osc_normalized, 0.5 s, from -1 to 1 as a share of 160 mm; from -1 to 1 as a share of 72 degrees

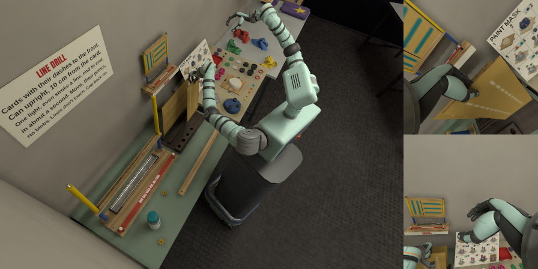R 566 -152 770, 21 63 -75, 98 -13 16, 39, tips 13 14 104, 18 65 105, 3 65 105. L 618 45 420, 0 0 -100, -94 -35 0, 0, tips 13 -32 104, 18 -41 105, 1 -42 105. Base. Camera -165 810 1481, 35 -42 -84, -66 -74 10

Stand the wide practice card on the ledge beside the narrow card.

[0.000, 0.000, 0.000, 0.000, 0.000, 0.000, 0.03, 0.000, 0.000, 0.000, 0.000, 0.000, 0.000, 0.000, 0.000, 0.000, -0.440, -0.064, 0.137, 0.000, 0.000, 0.000, 1.00, 0.000, 0.000, 0.000, 0.000, 0.000, 0.000, 0.003, 0.003, -0.009, 0.000, 0.000, 0.000]
